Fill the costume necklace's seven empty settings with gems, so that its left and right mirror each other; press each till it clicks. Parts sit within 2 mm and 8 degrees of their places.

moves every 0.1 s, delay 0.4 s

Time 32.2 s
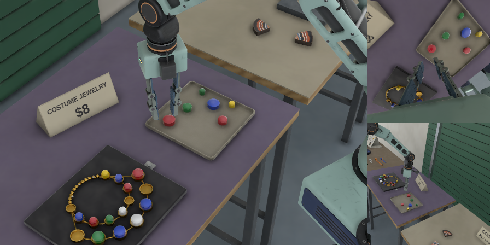C545 R491740509499600499595501530033e544617461

R506513509
R501506503501501500500
hold
hold
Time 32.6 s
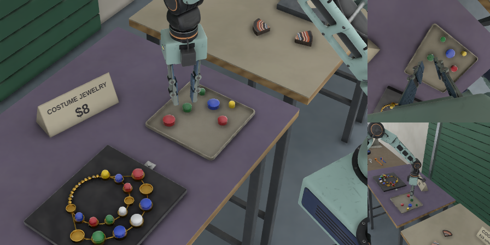C545 R499747522500600499597500523033e543621470

hold
R501505500
R501510499
R501511499
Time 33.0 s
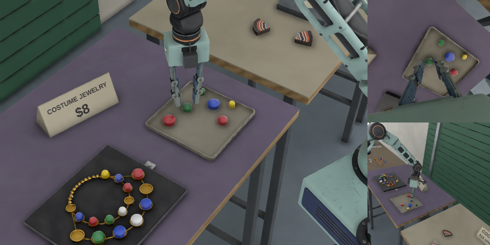C545 R499748522500600500597500522033e542622471

R500508499
R500504499
hold
hold
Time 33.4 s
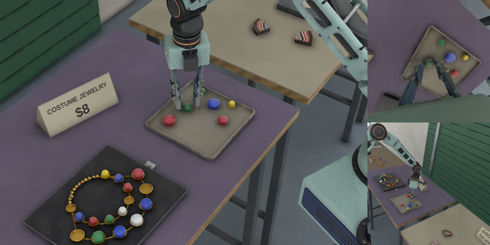C545 R500751522500600500597500522033e541623472

R500500500500500500466
hold
hold
hold
hold
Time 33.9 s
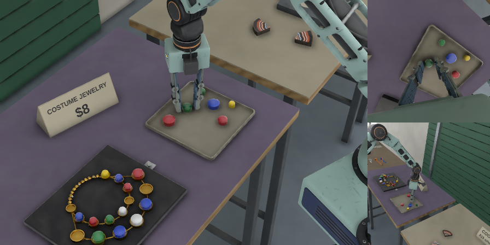C545 R500753522500600500597500522033e541624472

hold
hold
hold
R500492500500502500500
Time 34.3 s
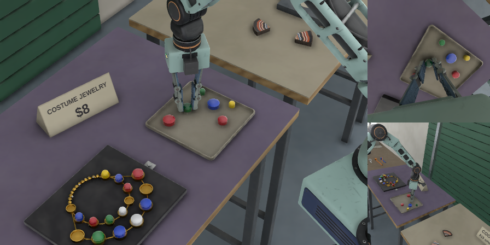C545 R500753522500600500597500522022e541624472

R499483497500504500500
R495476484500505500500
R490474471500505500500
R485477460500506500500
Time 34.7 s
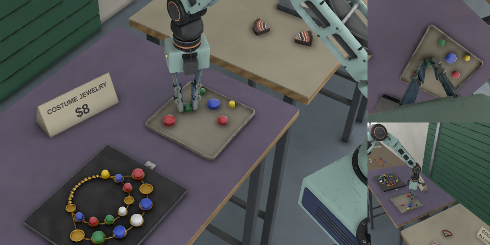C545 R500751522500600500598500521022e541623471

R483485453500506500500
R482491451500506499500
R482494449500506499500
R482497449499506500500
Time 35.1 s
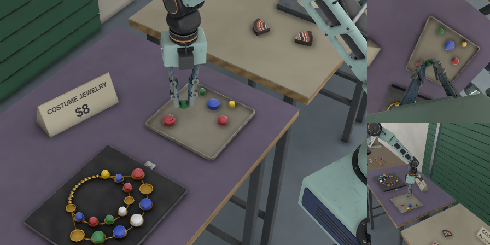C545 R496741510499600500599501513022e545616462

R482499449499507500500
R482501449500507500500
R482503450500506500500e496503473
R483506451499505501500e494505474
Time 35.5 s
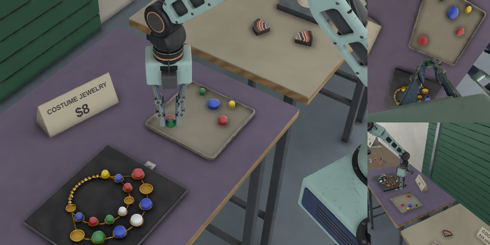C545 R488738485500600500600500502022e546613449

R484509455499505501500e494506478
R488511466500505500500
R493510480500504500500
R496506491
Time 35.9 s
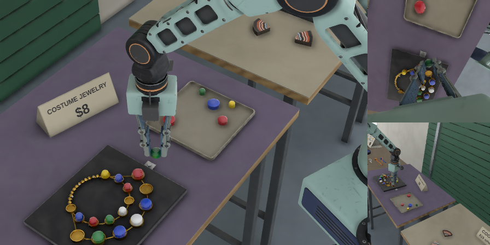C545 R482739465500600500600500494022e544615437

R499501498499501501500
R500500500
R500500500500500500500
hold
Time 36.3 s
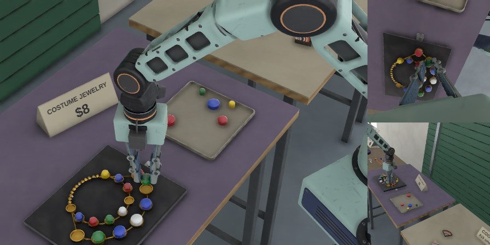C545 R478743455500600500599500488022e542617432

R500501500
R500508500
R500515500
R501513500
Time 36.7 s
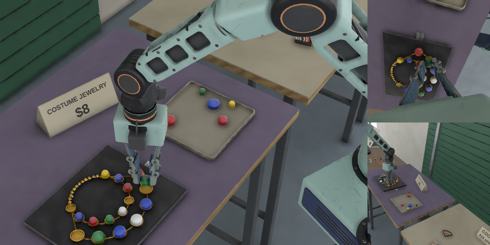C545 R478743455500600500599500488022e542617432

R500508501
R500507501
R500509500
R500511500
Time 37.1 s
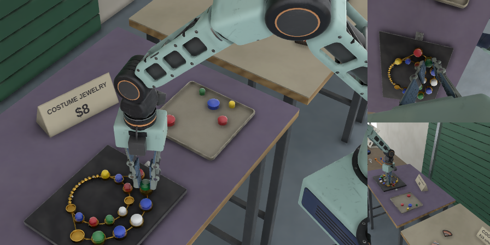C545 R478748455500600500599500488022e540619432

R500516500
R500517500
R500515500
R500510500
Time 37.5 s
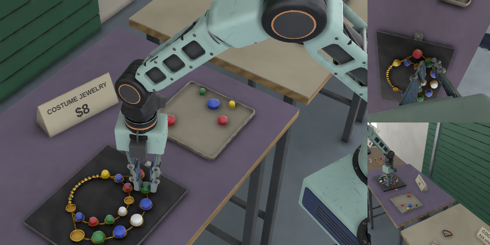C545 R478749455499600500599500488022e539620433

R500504500
R500500500
R500497500
R500496500
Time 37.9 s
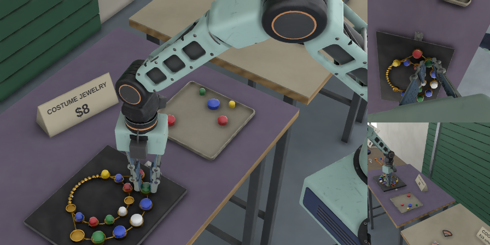C545 R478749455500600500599500488022e539620433

hold
hold
R500496500500500500510
R500496500500500500506
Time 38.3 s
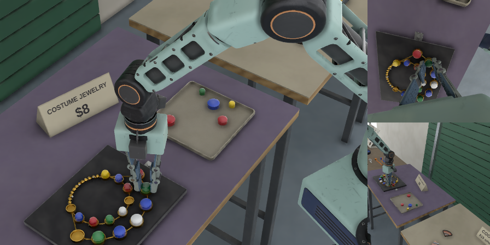C545 R478749455500600500599500488022e539620433

hold
hold
R500497500
R500490500
R503484508500501500500
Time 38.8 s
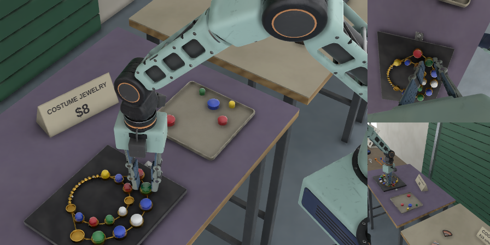C545 R478748455500600500599500488028e539619433

R509481523500503500500
R515483536500505500497
R518489543500506500500
R519494547500506500500
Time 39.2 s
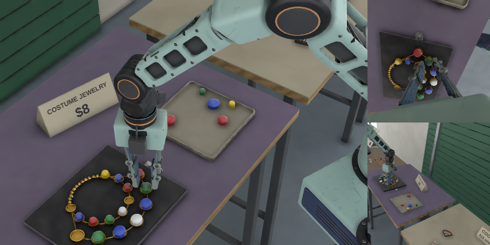C545 R479744456500600500599500487028e542617433

R519496547500507500500
R519498546500507500500
R519499547500507500500
R519500547501507499500
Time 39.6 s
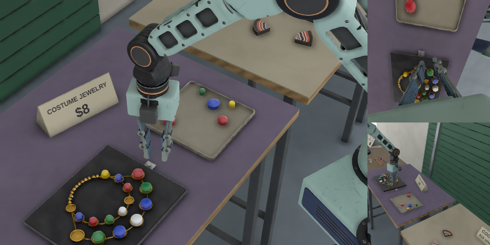C545 R486738477500600500598500478025e545614441

R519501548501507499500
R519503547500507500500
R519504546500507500500
R519505547501507500500e495510521
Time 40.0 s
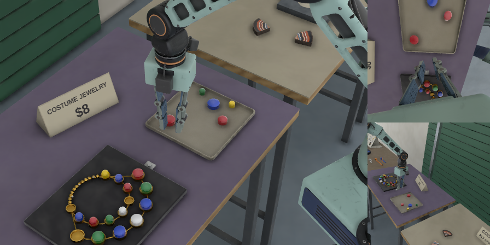C545 R493738495500600500595500469025e546614450

R519507547501507500500e494512523
R518509546500507500500e494513526
R517513543500506500500
R514516534501505500500
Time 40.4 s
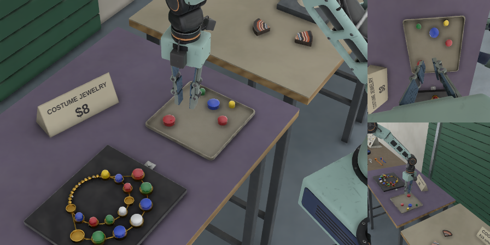C545 R501740516500600500591500459025e544617461

R508516520501505500500
R503511509501504500500
R501505503
hold
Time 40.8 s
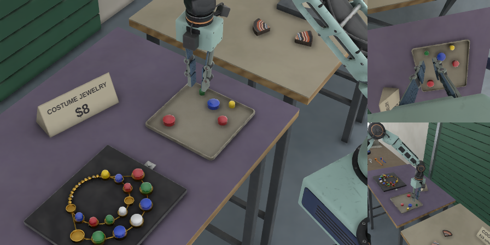C545 R508745535500600499587499450025e541624472

hold
hold
R500505498
R500510497
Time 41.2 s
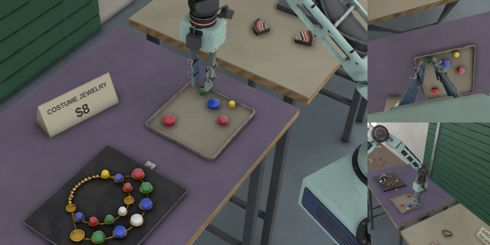C545 R509748538500600500585500447025e540626475

R500511498
R500508500
hold
R500501500
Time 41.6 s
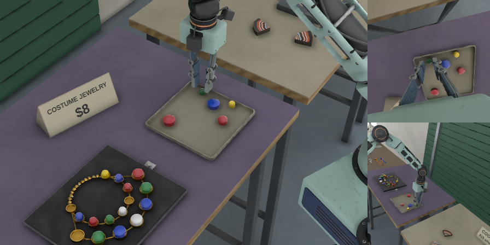C545 R509750537500600500585500447025e539627475

R500501500500500500475
hold
hold
hold
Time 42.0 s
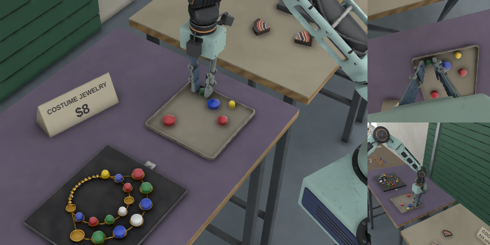C545 R509752537500600500585500447025e539627475

hold
hold
hold
hold
